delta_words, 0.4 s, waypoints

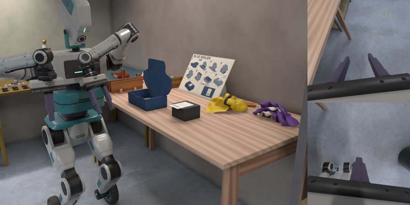R -442 393 1117, 0 100 -1, -87 0 -49, 0. L -235 404 1249, 39 87 -32, -64 0 -77, 65. Base. Camera 536, -1 29 96, 100 2 0

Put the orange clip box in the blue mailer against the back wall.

R down 1 near 1 tipaway 0 L down 1 near 1 tipaway 0 B602499492
